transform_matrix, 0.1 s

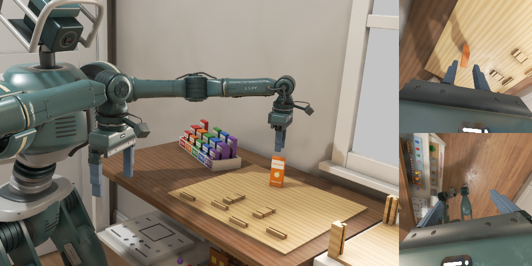R 364 -202 243, 0 0 -100, 0 -100 0, 110. L 573 494 156, 1 0 -100, -2 -100 0, 35. Base. Camera 889 -1005 647, -36 89 -29, 92 39 4
right matrix: 1.000 0.000 0.000 0.364 0.000 -1.000 0.000 -0.202 0.000 0.000 -1.000 0.243; gripper: 0.110
left matrix: 1.000 -0.016 0.005 0.573 -0.016 -1.000 0.003 0.494 0.005 -0.004 -1.000 0.156; gripper: 0.035
base: 0.000 0.000 0.000

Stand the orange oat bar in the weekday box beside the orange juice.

left matrix: 1.000 0.001 -0.001 0.573 0.001 -1.000 -0.002 0.495 -0.001 0.002 -1.000 0.135
